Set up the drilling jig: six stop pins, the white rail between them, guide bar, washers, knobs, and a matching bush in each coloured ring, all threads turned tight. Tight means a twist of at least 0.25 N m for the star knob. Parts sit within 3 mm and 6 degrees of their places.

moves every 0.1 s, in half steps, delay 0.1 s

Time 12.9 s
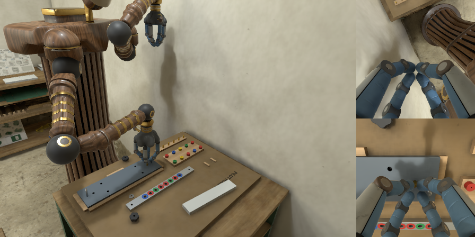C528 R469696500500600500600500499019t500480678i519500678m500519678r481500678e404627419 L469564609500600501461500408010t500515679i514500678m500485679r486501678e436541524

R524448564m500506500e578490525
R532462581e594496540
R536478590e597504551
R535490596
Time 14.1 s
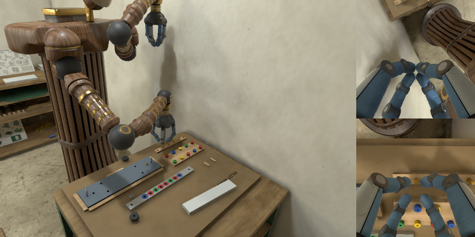C528 R487697546499600499600501499033t500474679i527500679m500527679r473500679e448633451 L470565610500600501461500408010t500515679i514500678m500485679r486501678e436541524

R497508500
hold
hold
hold
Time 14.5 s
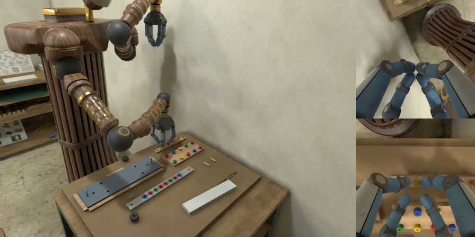C528 R487699546500600500600500499033t500474679i527500679m500527679r473500679e447634451 L469564610500600501461500408010t500515679i514500678m500485679r486501678e436541524

hold
hold
R500500500
hold
hold
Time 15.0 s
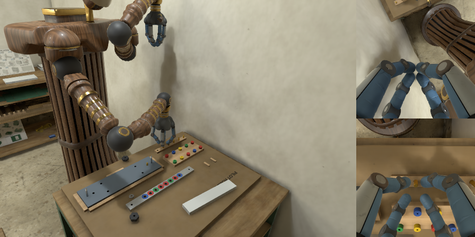C528 R487699545500600500600500499033t500474679i527500679m500527679r473500679e447634450 L469564610500600501461500408010t500515679i514500678m500485679r486501678e436541524

hold
R498508504t500506500i494500500m500496501r505500500
R499516506
R498522504t500506500i494500500m500495500r506500500
R498522501t500506499i493500499m500493499r506500499e497504500
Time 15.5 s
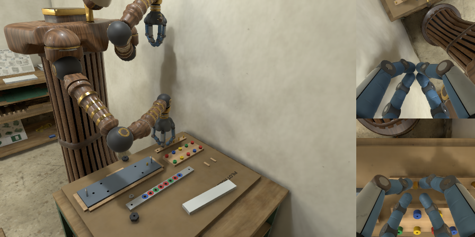C528 R487702546500600500600500499025t500479679i522500680m500524680r477500679e447635451 L469564610500600501461500408010t500515679i514500678m500485679r486501678e436541524

R500516503t500506499i494500499m500494499r506500499
R500508503t500505500i494500500m500494500r506500500
R498504501t500504500i495500500m500495500
Rt500504500i495500500m500495500r505500500
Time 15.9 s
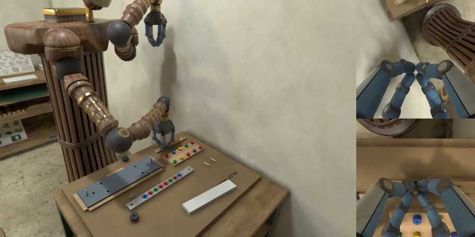C528 R487705546500600500600500499011t500486679i515500679m500517679r484500679e446637451 L469564610500600501461500408010t500515679i514500678m500485679r486501678e436541524

Rt500505500i494500499m500494499r506500499
Rt500505500i494500499m500494499
Rt500502499i496500498m500496498r504500498
Rt500505496i490500494m500490494r509500494
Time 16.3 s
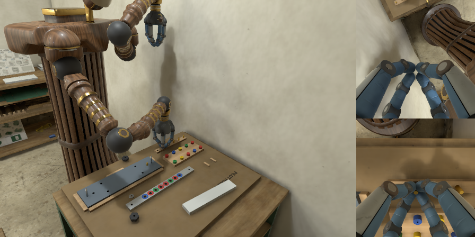C528 R487705546500600500600500499006t500488680i512500680m500514680r486500680e446637451 L469564610500600501461500408010t500515679i514500678m500485679r486501678e436541524

Rt500509493i485500490m500485490r515500490
R500496503t500510493i485500490
R500482503
R496466498t500509495
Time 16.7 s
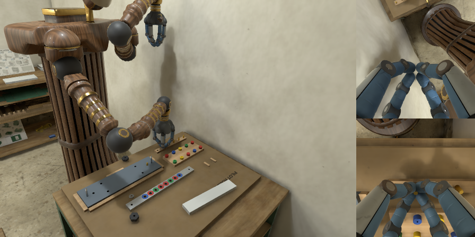C528 R488704546500600500600500499004t500489678i511500678m500513678r487500678e446636451 L470564610500600501461500408010t500515679i514500678m500485679r486501678e436541524

R484452482r514500492
R471448464e479476461
R454466440e454478440
R442484421e428488429
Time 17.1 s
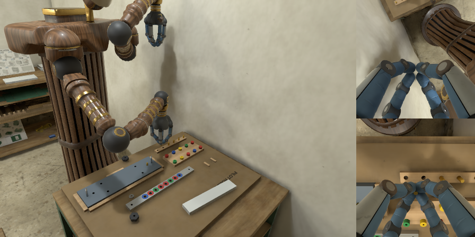C528 R483695540501600500600499499004t500489678i511500678m500513678r488500678e444633446 L470564610499600500461500408010t500515679i514500678m500485679r486501678e436541524

R436494413e413490425
R436498413e405486428
R436500413e400482432
R436500413e394476436
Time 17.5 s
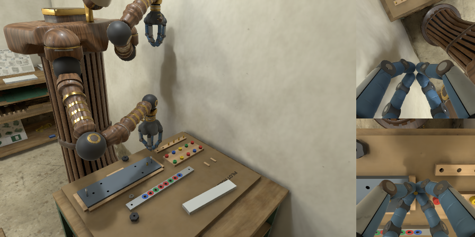C528 R469694520501600501600499499004t500489678i511500678m500513678r488500678e425630429 L469564609500600500461500408010t500515679i514500678m500485679r486501678e436541524

R438500414498502501500e390472441
R440498418
R449502433
R463504453
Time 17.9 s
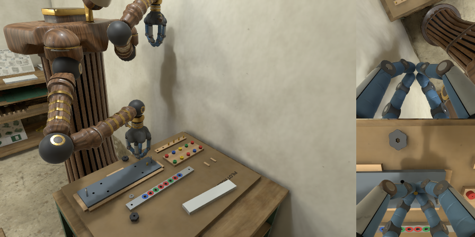C528 R455694499501600500600499498004t500489678i511500678m500513678r488500678e395623414 L469564609500600500461500408010t500515679i514500678m500485679r486501678e436541524

R482502479
hold
R501498502
hold
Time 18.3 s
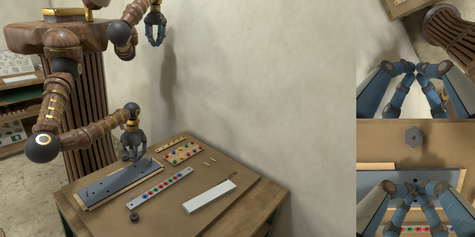C528 R452695496500600500600500498004t500489678i511500678m500513678r488500678e390622413 L469564610500600500461500408010t500515679i514500678m500485679r486501678e436541524

R498500501
R498504501
R498512501
R500520503
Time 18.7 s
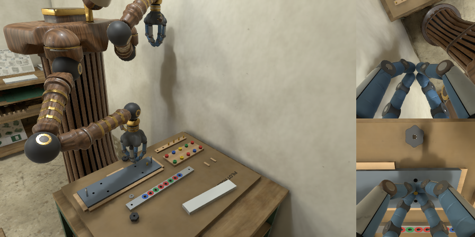C528 R452695496500600500600500498004t500489678i511500678m500513678r488500678e390622413 L469564609500600501461500408010t500515679i514500678m500485679r486501678e436541524

R500524503
R500520503
R500514503
R500514503
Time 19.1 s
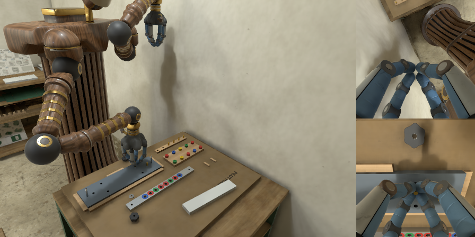C528 R452700496500600500600500498004t500489678i511500678m500513678r488500678e389624414 L469564610500600501461500408010t500515679i514500678m500485679r486501678e436541524

R498514504
R498508504
R498502501
hold
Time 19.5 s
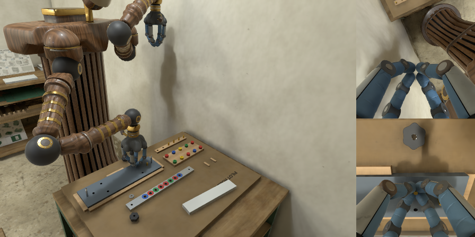C528 R452703496500600500600500498004t500489678i511500678m500513678r488500678e389626414 L469564610500600501461500408010t500515679i514500678m500485679r486501678e436541524

R500498503
hold
Rt500510494i486500492
Rt500505497i493500496m500493496r507500496
R500502503t500500501i499500500m500499500r501500500
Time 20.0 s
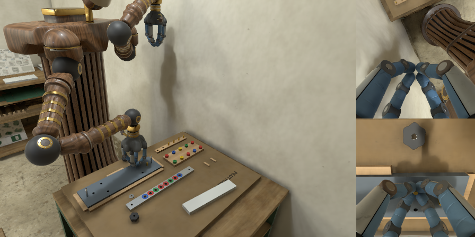C528 R452703496500600500600500498004t500489678i511500678m500513678r487500678e389626414 L469564610500600501461500408010t500515679i514500678m500485679r486501678e436541524

Rt500499500i501500500m500501500r499500500
Rt500498500i501500500m500501500r499500500
R498490501t500498499i502500499m500502499r498500499
R498476501t500497499i503500499m500503499r497500499
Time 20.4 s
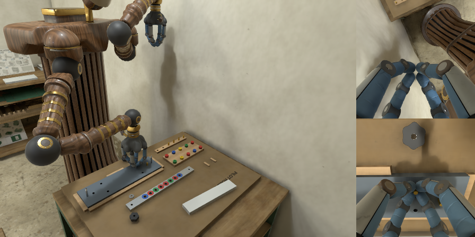C528 R452703496500600500600500498009t500486679i513500679m500515679r485500679e389626415 L469564610500600501461500408010t500515679i514500678m500485679r486501678e436541524

R503460508t500492500i510500500m500508500r491500500
R509450516t500488501i512500501m500511501r489500501e529478496
R523452535i510500501
R542462561
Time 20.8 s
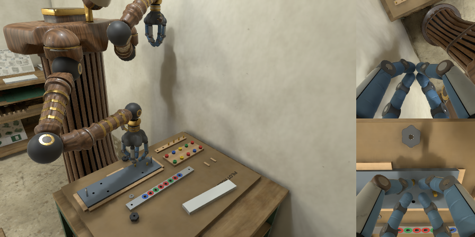C528 R454694498500600500600500498027t500477679i523500679m500523679r477500679e392623414 L469564609500600501461500408010t500515679i514500678m500485679r486501678e436541524

R555476579
R560490585
R560496585e607516555
R560498585e600512558
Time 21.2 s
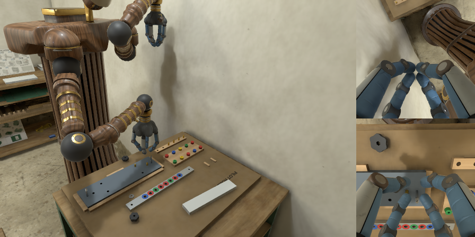C528 R467690515500600500600500498033t500474679i526500679m500526679r474500679e415626422 L470565610500600501461500408010t500515679i514500678m500485679r486501678e436541524

R559498584e592512564
R557500585e586510566
R560500585
R561500584
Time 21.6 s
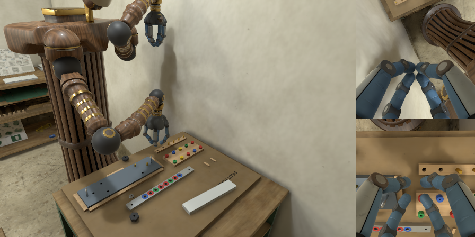C528 R480690533499600499600501498033t500474679i526500679m500526679r474500679e437629437 L469564610500600501461501408010t500515679i514500678m500485679r486501678e436541524

R560506582
R557520578500498497500e558504569
R542532561e539506553
R525542534e514514529
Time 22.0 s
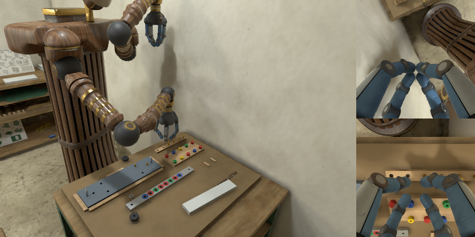C528 R493693551499600499600501498033t500474679i526500679m500526679r474500679e453630454 L470565610500600501461500408010t500515679i514500678m500485679r486501678e436541524

R509536513
R501516502
R500502500502500499500
R498500501
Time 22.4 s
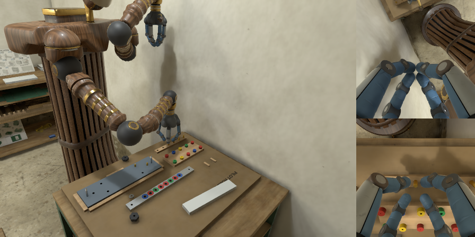C528 R495699554500600499600500498033t500474679i526500679m500526679r474500679e455632459 L469564610500600501461500408010t500515679i514500678m500485679r486501678e436541524

hold
R498504501t500506500i494500500m500494500r506500500
R498512501
R498518501t500506500i494500500m500494500r506500500
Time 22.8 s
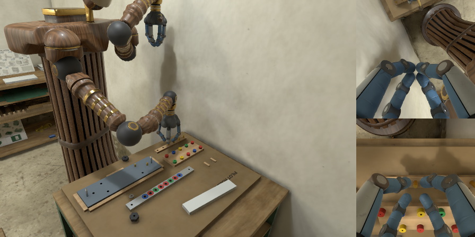C528 R495701554500600500600500499025t500478679i523500679m500523679r477500679e455633459 L470564610500600500461500408010t500515679i514500678m500485679r486501678e436541524

R498524501t500506499i494500499m500494499r506500499
R498522501t500506500i494500500m500494500r506500500
R498514501t500505500i494500500m500494500r506500500
R498506501t500505500i494500500m500495500r505500500
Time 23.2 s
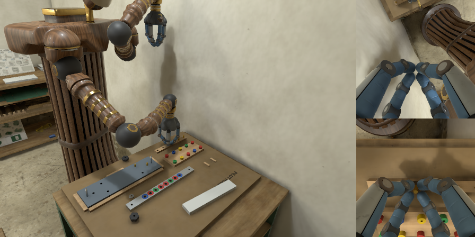C528 R495705554500600500600500498012t500485679i516500680m500516679r484500679e453635459 L470564610500600501461500408010t500515679i514500678m500485679r486501678e436541524

Rt500506499i494500499m500494499r506500499
Rt500505499i494500499m500494499r506500499
Rt500501499i497500498m500497498r503500498
Rt500504497i492500495m500492495r508500495
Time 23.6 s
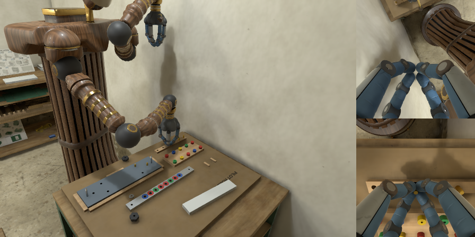C528 R495705553500600500600500498006t500488680i513500680m500514680r487500680e453636459 L469564610500600500461500408010t500515679i514500678m500485679r486501678e436541524

Rt500509495i487500492m500487492r513500492
Rt500511494i484500491m500484491r515500491
Rm500485491
R500490503r515500491
R500474503
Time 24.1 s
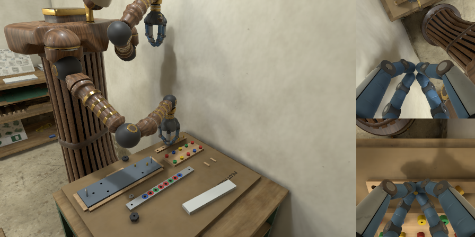C528 R495705553500600500600500498004t500489679i512500679m500513679r488500679e453636459 L470564610500600501461500408010t500515679i514500678m500485679r486501678e436541524

R498456501e510478493
R497440500e511472492
R491432484e503470480
R479430458e487470458
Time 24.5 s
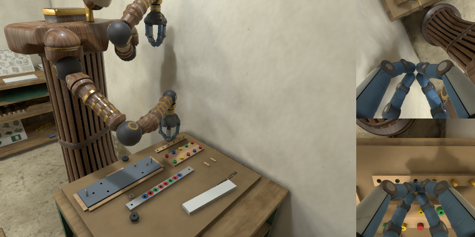C528 R495694553500600500600500499004t500489679i512500679m500513679r488500679e455630457 L470564610500600500461500408010t500515679i514500678m500485679r486501678e436541524

R469442434e464476437
R461464417e446482426
R458482409e431490422
R456494409e423496425
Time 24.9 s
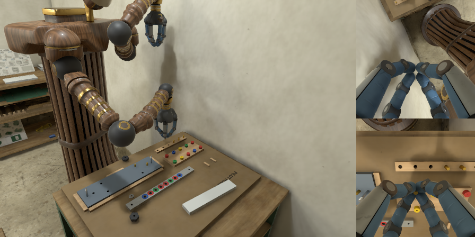C528 R488684537501600500600499499004t500489679i512500679m500513679r488500679e443626441 L469564610499600500461500408010t500515679i514500678m500485679r486501678e436541524

R456498409e417492427
R457500407e412488430
R457500407
R457500407
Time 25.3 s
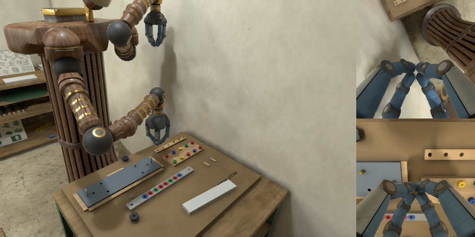C528 R480683518501600500600499499004t500489679i512500679m500513679r488500679e429624429 L469564609500600500461500408010t500515679i514500678m500485679r486501678e436541524

R458500409
R458498409e401478453
R459510413e399482460
R462530421e403492472
